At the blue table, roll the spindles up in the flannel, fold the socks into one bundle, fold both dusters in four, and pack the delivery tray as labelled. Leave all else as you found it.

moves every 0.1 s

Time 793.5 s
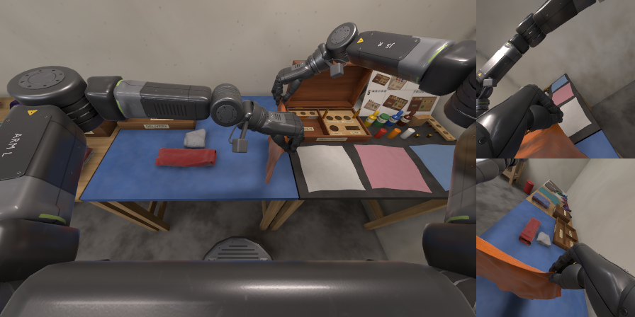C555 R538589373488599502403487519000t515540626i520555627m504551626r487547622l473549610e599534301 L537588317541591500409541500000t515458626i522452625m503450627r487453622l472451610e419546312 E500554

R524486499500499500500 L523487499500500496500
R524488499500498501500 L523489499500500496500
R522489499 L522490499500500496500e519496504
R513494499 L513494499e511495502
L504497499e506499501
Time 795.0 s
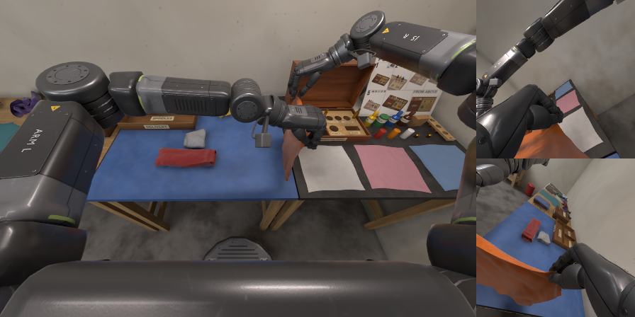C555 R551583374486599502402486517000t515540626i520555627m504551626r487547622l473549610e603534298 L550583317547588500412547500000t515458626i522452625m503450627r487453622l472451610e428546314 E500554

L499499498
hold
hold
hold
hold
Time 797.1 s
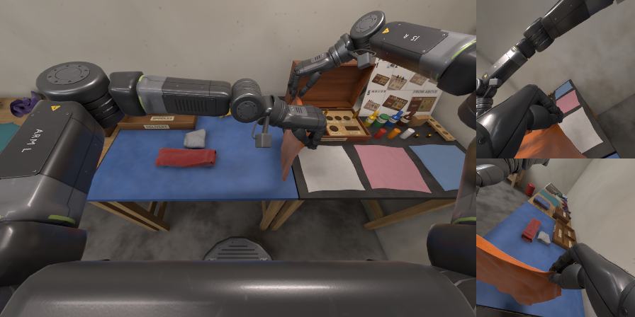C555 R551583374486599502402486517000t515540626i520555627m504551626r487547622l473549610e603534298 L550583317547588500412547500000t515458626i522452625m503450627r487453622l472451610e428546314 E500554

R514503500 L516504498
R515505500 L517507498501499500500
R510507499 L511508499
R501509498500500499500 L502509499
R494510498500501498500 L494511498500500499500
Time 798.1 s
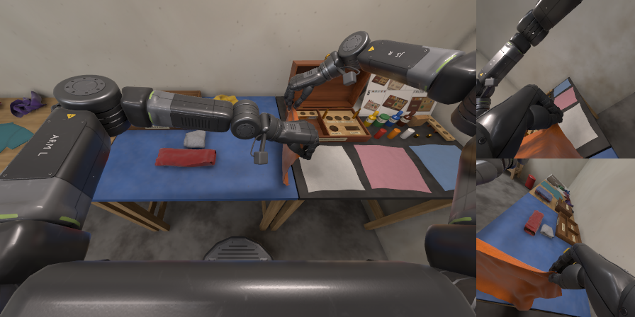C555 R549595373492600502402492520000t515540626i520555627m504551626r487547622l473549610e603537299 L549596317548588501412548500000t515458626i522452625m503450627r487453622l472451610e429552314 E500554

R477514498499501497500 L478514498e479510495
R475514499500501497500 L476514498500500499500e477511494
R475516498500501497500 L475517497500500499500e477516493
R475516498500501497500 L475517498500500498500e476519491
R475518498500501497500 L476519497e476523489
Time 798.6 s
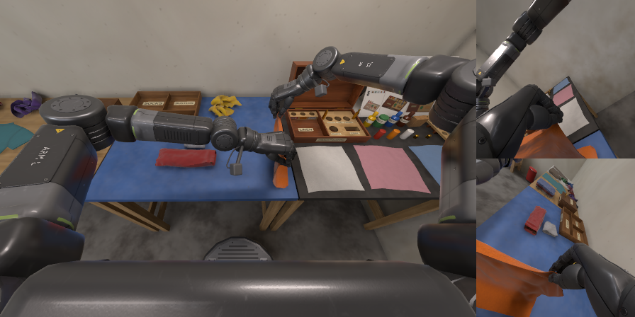C555 R538604373497600501402497522000t515540626i520555627m504551626r487547622l473549610e597538303 L538604317550586501414550499000t515458626i522452625m503450627r487453622l472451610e417559311 E500554

R474520498499501497500 L475520498500500498500e476529486
R473522499499501497500 L474522498
R473524499500501497500 L473525498500500499500
R473523499500501497500 L474524498500500498500
R473524498500501497500 L474525498500500498500
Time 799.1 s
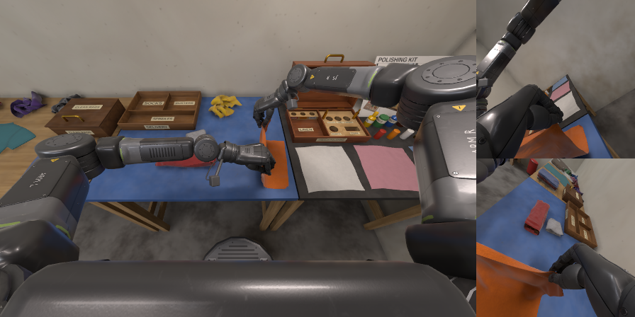C555 R523618373503600499403504523000t515540626i520555627m504551626r487547622l473549610e587541309 L523618316553585500415553499000t515458626i522452625m503450627r487453622l472451610e404576301 E500554

R474525498500501497500 L473526498500500498500
R474527498500501497500 L474528498500500498500
R474527499499501497500 L474528498501500498500
R475526499499501497500 L475527499501500498500
R475524499500501497500 L476525499500500498500
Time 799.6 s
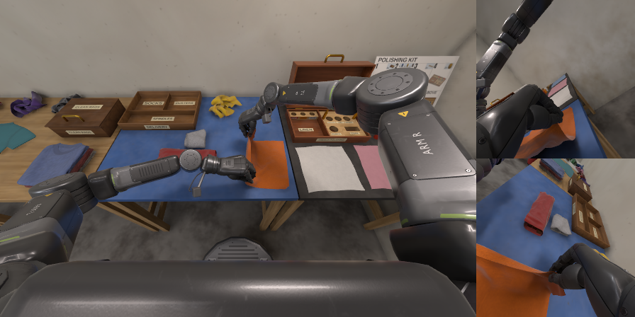C555 R510633373509600498404510525000t515540626i520555627m504551626r487547622l473549610e573549314 L510633316557582501418557499000t515458626i522452625m503450627r487453622l472451610e396593284 E500554

R476522499500501497500e475519504 L477523498500500498500e492516476
R477521499500501497500 L477522499500500498500e493513478
R478520499500501497500e475521501 L478521499500500498500e494512479
R478519498500501497500e475521500 L479520498500500498500e495511481
R480516498499502498500 L480517498501500498500e496509483
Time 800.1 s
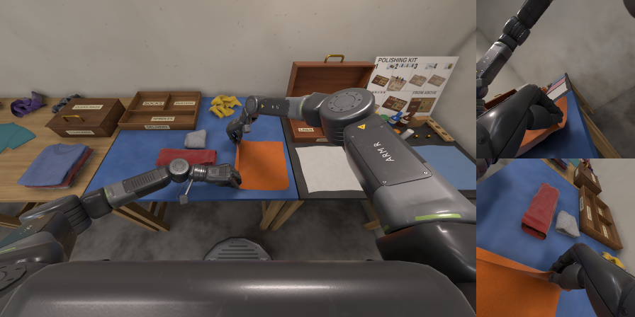C555 R497644372515599496405515527000t515540626i520555627m504551626r487547622l473549610e559559315 L498644315560580501420560499000t515458626i522452625m503450627r487453622l472451610e392601272 E500554

R481513499499501498500 L481514499501500498500e497507486
R484511499500501498500 L484510499500500498500e497504489
R485510498500501498500 L486508498500500498500e497503491
R487508499500501498500e482514495 L487507499
R487507498e483516495 L487507498500500499500
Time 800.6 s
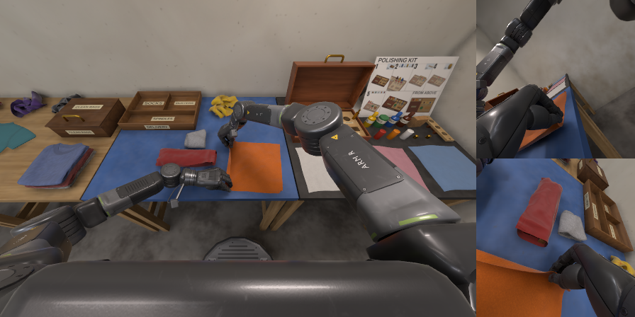C555 R489650372518598495406519528000t515540626i520555627m504551626r487547622l473549610e547566314 L489650315563578501422563500000t515458626i522452625m503450627r487453622l472451610e390603266 E500554

R489505499500501499500e484512495 L489504499500500499500
R491503499500501499500e485508496 L491502498500501499500
R495501498500501499500e491505497 L495500499500500499500
Re496502500
hold
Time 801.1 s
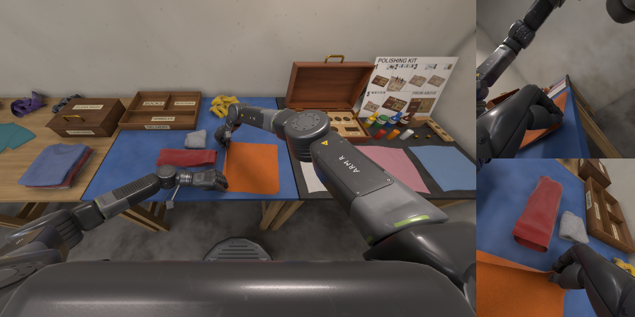C555 R485652372520598494407521530000t515540626i520555627m504551626r487547622l473549610e542570312 L486651315565576501424565499000t515458626i522452625m503450627r487453622l472451610e389603263 E500554

hold
L501499499
R501499499
L501500499
L502500499
hold
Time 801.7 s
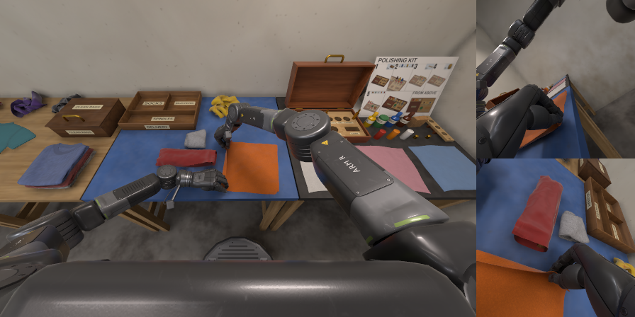C555 R485652372520598494407521530000t515540626i520555627m504551626r487547622l473549610e542570312 L486651315564576501424564499000t515458626i522452625m503450627r487453622l472451610e389604263 E500554

hold
hold
L499493499
L496487499500501500500
L494485499
L495487499
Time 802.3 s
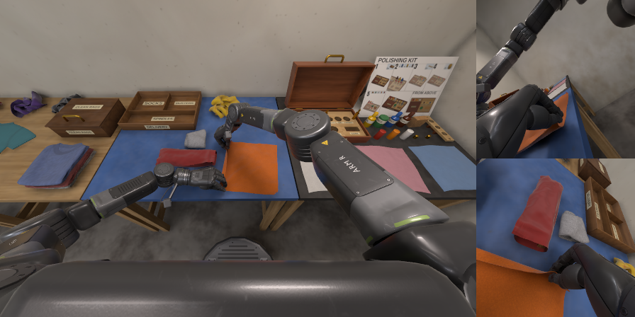C555 R485652372520598494407521530000t515540626i520555627m504551626r487547622l473549610e542570312 L484647315564576500424564500000t515458626i522452625m503450627r487453622l472451610e387602263 E500554

L498491499
hold
hold
hold
L499498499t502479492i498508497m502506496r500498500l500498500
L497496498t501496497i500495501m501494499r500493500l499491501
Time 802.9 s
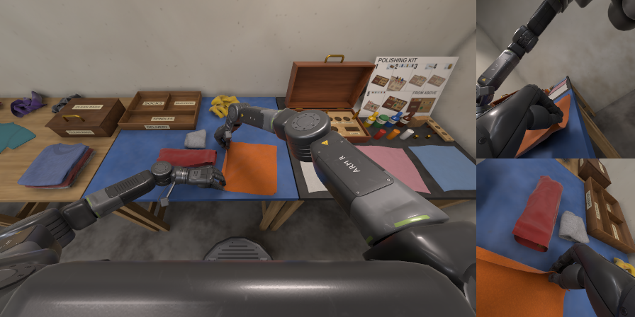C555 R485652372520598494407521530000t515540626i520555627m504551626r487547622l473549610e542570312 L484645315564576500424564500000t515458626i522452625m503450627r487453622l472451610e386601263 E500554

L496495497t501510499i501484501m501486499r500484500l499481501
L495494497499500501500t500520500i501484500m500478501r500482500l500479500
L492493496499499501500t501519499i501483499m500483499r501487500l501485499
L490492495500498502500t500513500i499488499m500491499r501491500l501492499
L488492495500498502500i499494500r500494500l501497499
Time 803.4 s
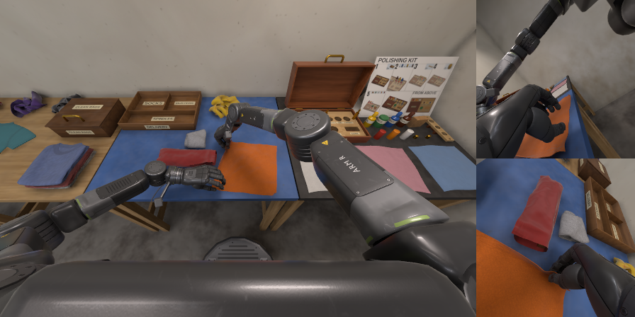C555 R485652372520598494407521530000t515540626i520555627m504551626r487547622l473549610e542570312 L479642313563578501423563498031t515476624i522431625m504429626r488433622l472428610e382597261 E500554

L487490496500497503500t500501500
L487487496500495505500
L488485497499492508500
L488482499499491510500e482469497
L489480499499492509500e484469498
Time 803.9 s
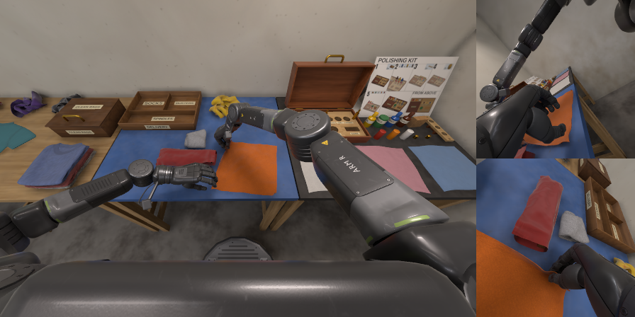C555 R486652372520598494407521530000t515540626i520555627m504551626r487547622l473549610e542570313 L472636313553584506416554489034t515477624i521429626m504429625r487429622l472427609e374586257 E500554

L493486499500495505500e490480498
L498494499500498502500e496493498
L501499499e500500499
hold
hold
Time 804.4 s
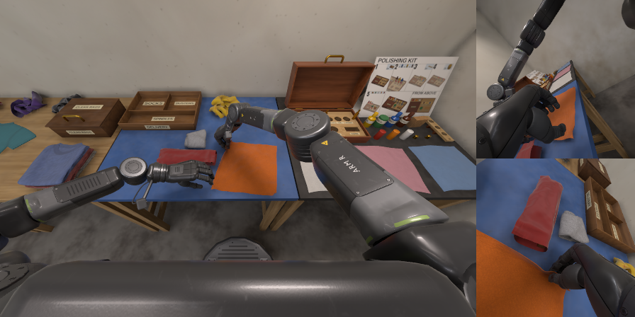C555 R486652372520598494407521530000t515540626i520555627m504551626r487547622l473549610e542570312 L470633313549587508415550485034t515477624i521429626m504429625r487429622l472427609e372581257 E500554

hold
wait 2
R499498499t502524490r500501500
R498497499t502515494i500491496m500500498r500506500l499505500
R497497498t501497498i501505499m500510500r499520502l497515501
R497495499t500484500i500515499m500514500r500519500l499520500e498503499
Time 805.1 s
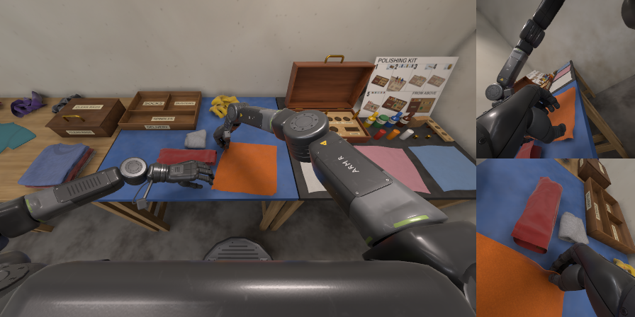C555 R484651372520598494407521530002t515540624i521556626m504557625r487558623l471558610e541570312 L470633313549587508415550485034t515477624i521429626m504429625r487429622l472427609e372581257 E500554

R498491499500501502500t500481499i500516499m501517500r500520500e505498502
R500487499501502504500r501509498l501509499
R501482499502502504500t500493500l502506499
R501479498501503504500t500499500i500501500m500502500
R504478498501507504500l501503500
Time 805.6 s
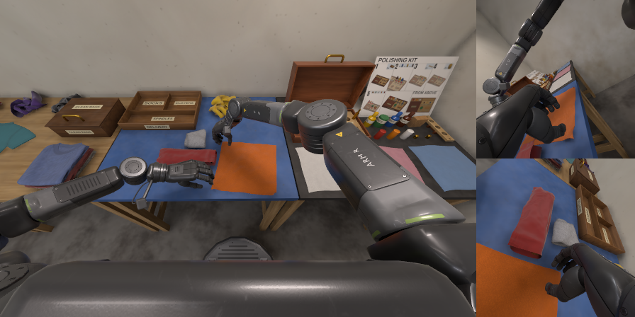C555 R483643372513599495407514534034t515522625i521571625m504571625r488571621l473573609e548565314 L470633313549587508415550485034t515477624i521429626m504428625r487429622l472427609e372581257 E500554

R507479497502512504500
R512479494502514504500
R516478491502514504500e524461502
R519478489502513504500e510444498 Le500499500
R521479490501513503500e494436494
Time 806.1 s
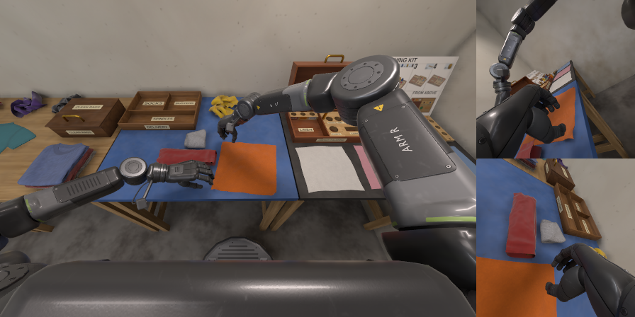C555 R490632368505600497418506556033t515523624i521571625m504571625r488571621l473574609e559544316 L469633312549587508415550485034t515477624i521429626m504428625r487429622l472427609e372581256 E500554

R516486494500509502500e491458494
R508495498e497486497
Re499500500
hold
hold
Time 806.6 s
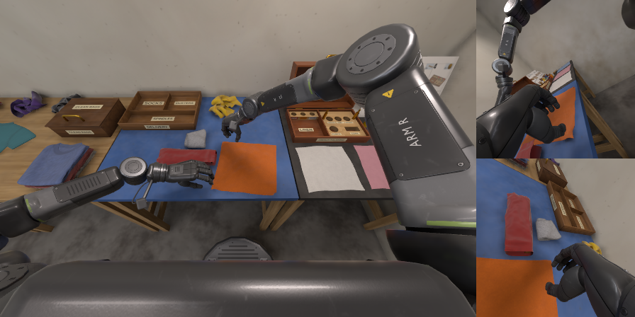C555 R493630368504600496421505561033t515523624i521571625m504571625r488571621l473574609e557534314 L469633313549587508415550485034t515477624i521429626m504429625r487429622l472427609e372581257 E500554

hold
hold
R501498499
R502498499
hold
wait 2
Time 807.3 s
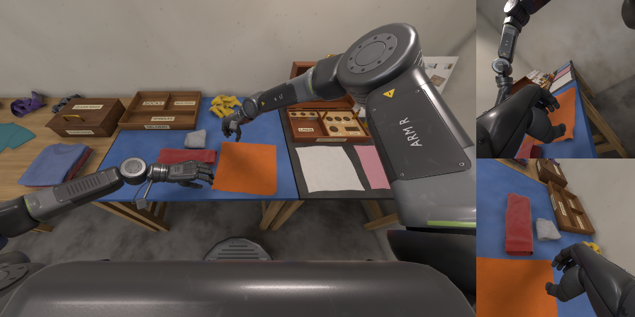C555 R494630368504600496421505561033t515523624i521571625m504571625r488571621l473574609e558533314 L469633313549587508415550485034t515477624i521429626m504429625r487429622l472427609e372581257 E500554

R500499498
R497499496500500503500
R492499493500500508500
R487499491500501514500
R485496490501503519500e518512501
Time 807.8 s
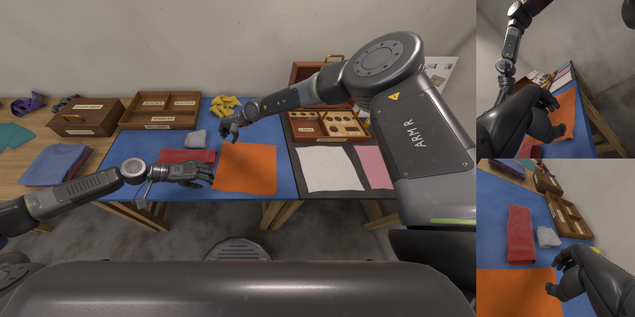C555 R490630365493600496421497561033t515523624i521571625m504571625r488571621l473574609e562536315 L469633313549587508415550485034t515477624i521429626m504429625r487429622l472427609e372581257 E500554

R485492491503506522500
R489489496505510523500
R498487501505515522500e534526498
R511488507505521518500e537528494
R526493509505526512500e538528491
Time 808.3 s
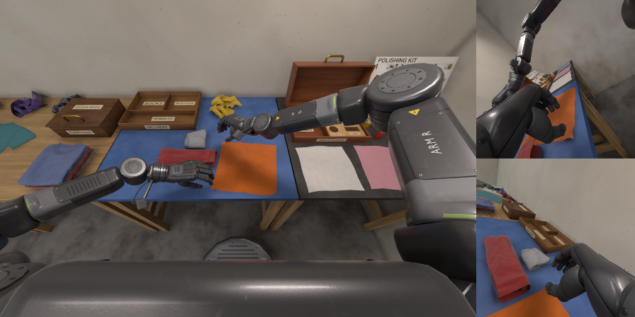C555 R486624366456589513449463577033t515523624i521571625m504571625r488571621l473574609e577547313 L469633313549587508415550485034t515477624i521429626m504429625r487429622l472427609e372581257 E500554

R541500508502528505500e540527487
R553508502498529499500e537527485
R559515494494528492500e537522482
R562522483490524487500e533521481
R560524474486519485500e531517480
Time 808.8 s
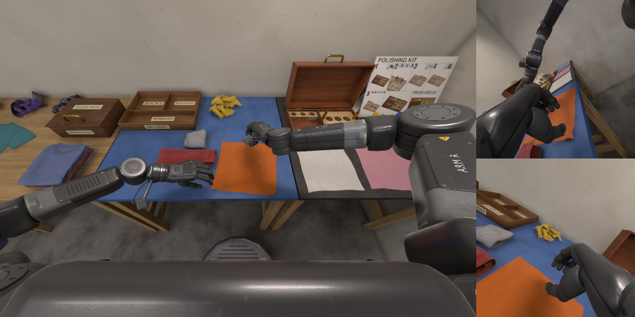C555 R512630365472593525486471595033t515523624i521571625m504571625r488571621l473574609e597559305 L469633313549587508415550485034t515477624i521429626m504429625r487429622l472427609e371581257 E500554

R554521468484514485500e526514481
R545517466484510485500e522511483
R536514467485506487500e516509486
R525509474489503491500e511505490
R515504484493502495500e505502495
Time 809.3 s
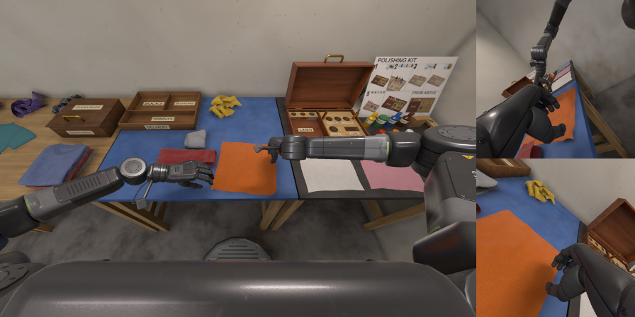C555 R536640348499600501499499600033t515523624i521571625m504571625r488571621l473574609e607565296 L469633313549587508415550485034t515477624i521429626m504429625r487429622l472427609e371581257 E500554

R506501493e502501498
R501500498499500499500
hold
hold
hold
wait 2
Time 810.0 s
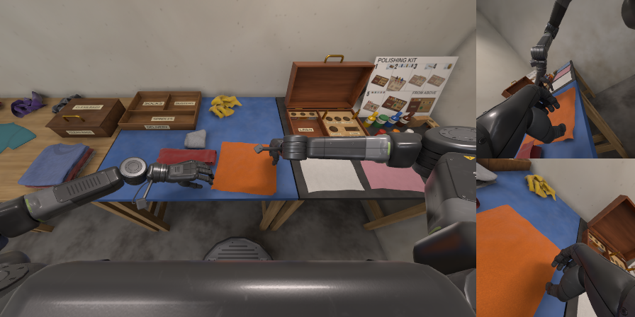C555 R537640347500600499500501600033t515523624i521571625m504571625r488571621l473574609e608565296 L469633313549587508415550485034t515477624i521429626m504429625r487429622l472427609e371581257 E500554

R500499501
hold
hold
hold
R501501499 L502496506499494503500
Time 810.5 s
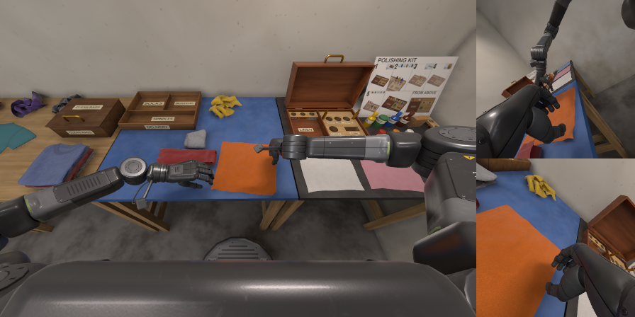C555 R537640347500600499500501600033t515523624i521571625m504571625r488571621l473574609e608565296 L469633313549587508415550485034t515477624i521429626m504429625r487429622l472427609e371581257 E500554

R501504499 L503494513497488506500
R501506499 L504492517497485508500
R501505499 L504492516497485508500
R501505499 L505492515497487507500
R501504499 L505494513498488506500
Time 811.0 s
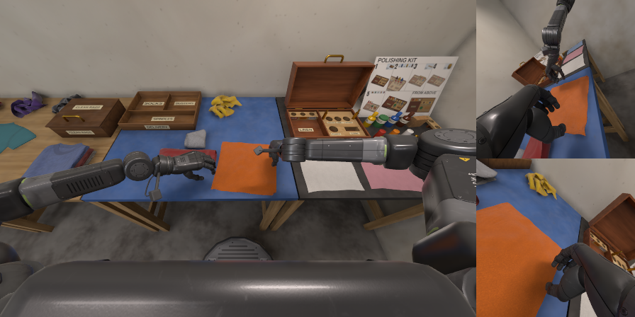C555 R537643347500600499500501600033t515523624i521571625m504571625r488571621l473574609e608567296 L471630322533593514416536460034t515477624i521429626m504428625r487429622l472427609e371573264 E500554

R501504499 L505496513498487506500e506509507
R501504499 L505496515497486507500
R501504499 L504498517496485507500
R500504499 L504498518496484505500
R500504499 L505499517496484504500
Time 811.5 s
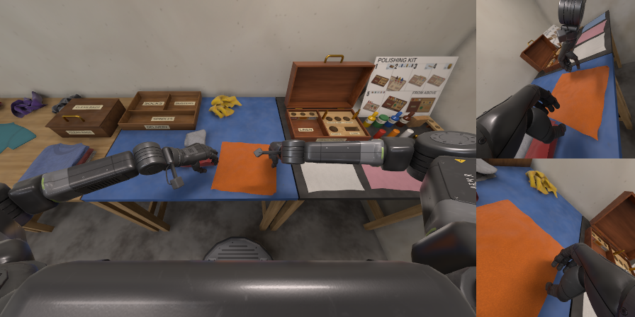C555 R537646347500600499500501600033t515523624i521571625m504571625r488571621l473574609e607568296 L472629331519597514426524437034t515477624i521429626m504429625r487429622l472427609e376580270 E500554

R500504499 L506499516496484504500
R500504499 L506499516496484504500
R500504499 L505499516496484504500
R501503499 L506500516495485504500
R501503499 L507500516495485504500
